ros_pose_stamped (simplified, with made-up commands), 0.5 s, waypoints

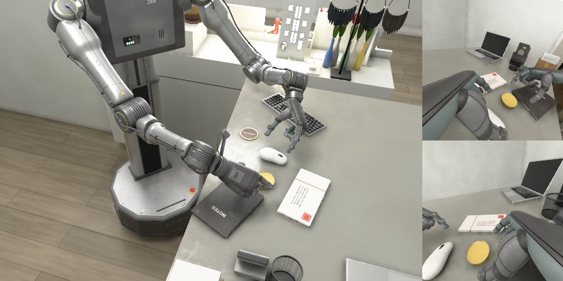R 795 125 68, -23 61 -76, 94 34 0, 62, tips 18 1 148, 18 110 149, 7 52 89, -12 48 79, -26 46 71. L 702 281 97, 10 -72 -68, -99 -13 -1, 63, tips 18 -1 148, 18 -111 149, 8 -52 88, -12 -48 78, -26 -46 70. Camera 1367 -369 944, -64 35 -69, 48 88 1
right_pose: {position: {x: 0.7954, y: 0.1248, z: 0.0675}, orientation: {x: -0.537, y: -0.768, z: -0.198, w: 0.286}}
right_gripper: {position: 0.0621}
right_thumb: {thumb_x: 0.0180, thumb_y: 0.0009, thumb_z: 0.1477}
right_index: {index_x: 0.0182, index_y: 0.1101, index_z: 0.1495}
right_middle: {middle_x: 0.0074, middle_y: 0.0516, middle_z: 0.0888}
right_ring: {ring_x: -0.0121, ring_y: 0.0479, ring_z: 0.0789}
right_little: {little_x: -0.0256, little_y: 0.0464, little_z: 0.0712}
left_pose: {position: {x: 0.7023, y: 0.2808, z: 0.0974}, orientation: {x: 0.689, y: -0.607, z: 0.301, w: 0.259}}
left_gripper: {position: 0.0629}
left_thumb: {thumb_x: 0.0175, thumb_y: -0.0007, thumb_z: 0.1477}
left_index: {index_x: 0.0181, index_y: -0.1110, index_z: 0.1491}
left_middle: {middle_x: 0.0076, middle_y: -0.0518, middle_z: 0.0884}
left_ring: {ring_x: -0.0117, ring_y: -0.0478, ring_z: 0.0783}
left_little: {little_x: -0.0257, little_y: -0.0461, little_z: 0.0705}

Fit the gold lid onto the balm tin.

right_pose: {position: {x: 0.7957, y: 0.1298, z: 0.0664}, orientation: {x: -0.540, y: -0.769, z: -0.196, w: 0.281}}
right_gripper: {position: 0.0629}
right_thumb: {thumb_x: 0.0181, thumb_y: 0.0009, thumb_z: 0.1477}
right_index: {index_x: 0.0177, index_y: 0.1101, index_z: 0.1493}
right_middle: {middle_x: 0.0074, middle_y: 0.0520, middle_z: 0.0888}
right_ring: {ring_x: -0.0117, ring_y: 0.0479, ring_z: 0.0789}
right_little: {little_x: -0.0247, little_y: 0.0465, little_z: 0.0712}
left_pose: {position: {x: 0.5240, y: 0.3081, z: 0.0630}, orientation: {x: 0.697, y: -0.586, z: 0.316, w: 0.266}}
left_gripper: {position: 0.0632}
left_thumb: {thumb_x: 0.0176, thumb_y: -0.0008, thumb_z: 0.1477}
left_index: {index_x: 0.0180, index_y: -0.1116, index_z: 0.1491}
left_middle: {middle_x: 0.0076, middle_y: -0.0518, middle_z: 0.0879}
left_ring: {ring_x: -0.0117, ring_y: -0.0475, ring_z: 0.0777}
left_little: {little_x: -0.0254, little_y: -0.0461, little_z: 0.0705}
